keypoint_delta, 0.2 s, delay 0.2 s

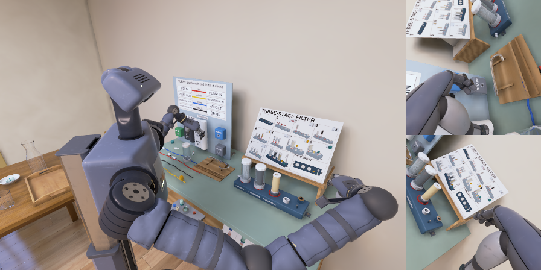R 426 482 516, 25 91 34, 12 -38 92, 96, tips 15 -12 123, 21 106 124, 4 106 125, -13 107 122, -28 104 102. L -68 541 1175, 13 92 36, -95 1 31, 68, tips 15 -5 125, 23 -88 126, 6 -88 125, -10 -40 66, -21 -39 59. Base. Camera 742, -1 41 91, 100 3 0

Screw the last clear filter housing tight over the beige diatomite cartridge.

R500500500 L441540535487498501499499511t500500500i500500500m500500500r500500500l500500499 B500500500
